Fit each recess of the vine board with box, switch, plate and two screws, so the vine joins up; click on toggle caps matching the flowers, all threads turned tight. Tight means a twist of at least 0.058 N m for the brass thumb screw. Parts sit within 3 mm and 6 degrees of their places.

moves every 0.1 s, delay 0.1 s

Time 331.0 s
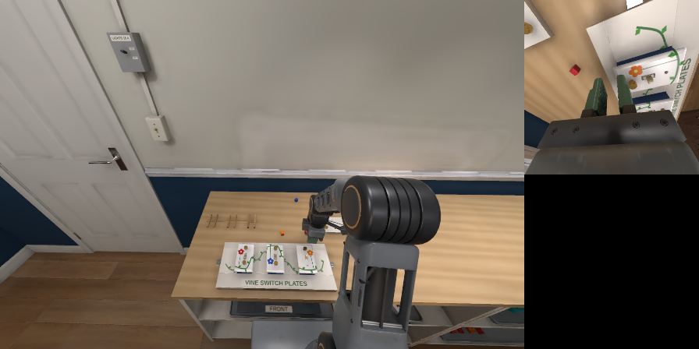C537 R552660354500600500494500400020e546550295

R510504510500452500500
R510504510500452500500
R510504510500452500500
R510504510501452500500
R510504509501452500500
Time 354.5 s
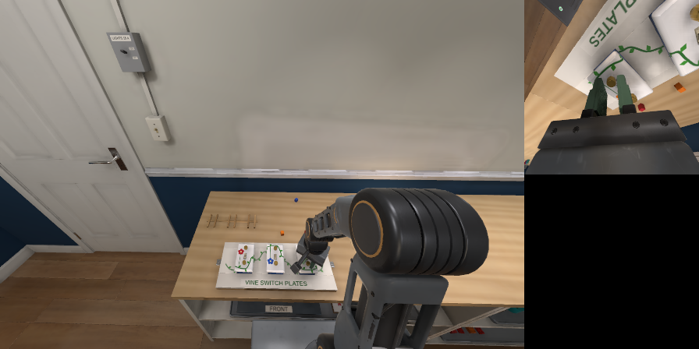C537 R544663331500600500413499549020e543544282

R500512500500488500500
R500509500
hold
hold
hold
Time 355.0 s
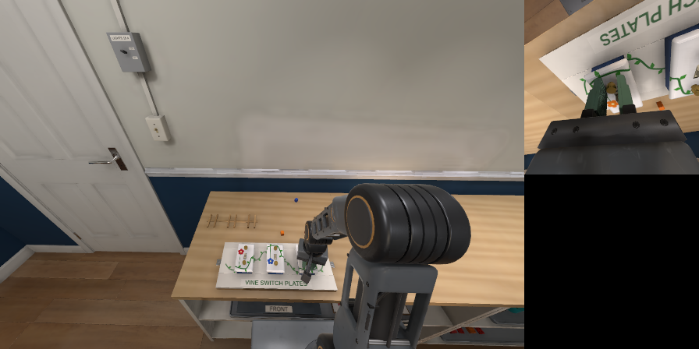C537 R544666331500600500403500524020e543546286

R500500500500500500480
hold
hold
hold
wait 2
R501500500500504500500
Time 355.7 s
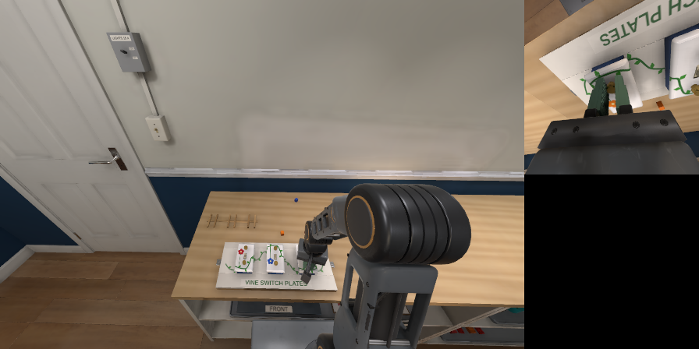C537 R544666331500600500403500524014e543545286

R501501500500525500500
R500502500500547500500
R500502500500557500500
R500502500500558500500
R500502500500559500500
